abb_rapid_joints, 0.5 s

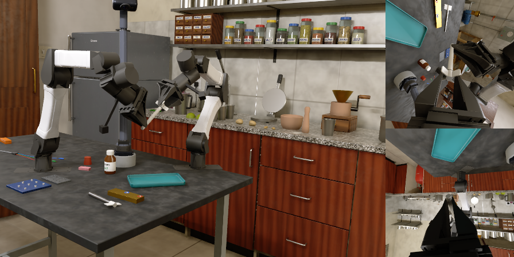R joints 43 16 74 70 38 -77, 285 52 212, -38 72 -58, -81 -56 -17, 11. L joints 37 -45 117 59 63 -103, 228 123 270, 26 -77 -59, 33 -50 80, 26. Camera 1540 -62 412, -96 22 -16, 21 98 4
T_ROB_R: MoveAbsJ [42.6,16.5,73.9,69.7,38.3,-77.1], vmax, fine, tool0;
T_ROB_R: g_MoveTo 10.6;
T_ROB_L: MoveAbsJ [37.3,-44.7,117.1,58.8,63.1,-102.8], vmax, fine, tool0;
T_ROB_L: g_MoveTo 25.9;

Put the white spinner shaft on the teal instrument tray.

T_ROB_R: g_MoveTo 5.7;
T_ROB_L: MoveAbsJ [37.3,-44.1,116.6,58.9,62.3,-103.3], vmax, fine, tool0;
T_ROB_L: g_MoveTo 70.4;
